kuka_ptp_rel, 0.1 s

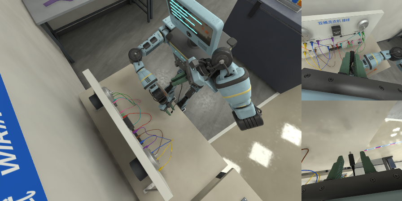R joints 106 3 -108 94 100 -33 155, 363 183 89, -18 64 -75, -96 -27 1, 44. L joints 145 48 -61 113 101 -92 44, 409 162 579, 64 -37 -67, -50 -86 0, 11. Torso joints 446. Base. Camera 681 352 1133, -22 -30 -93, -80 60 -1

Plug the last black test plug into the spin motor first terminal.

R: PTP_REL {A1 -0.05, A2 -0.18, A3 0.01, A4 -0.17, A5 -0.04, A6 -0.02, A7 0.05}
L: PTP_REL {A1 -0.01, A2 0.07, A3 0.03, A4 0.03, A5 0.03, A6 0.00, A7 -0.03}
L: GRIP(0.0)
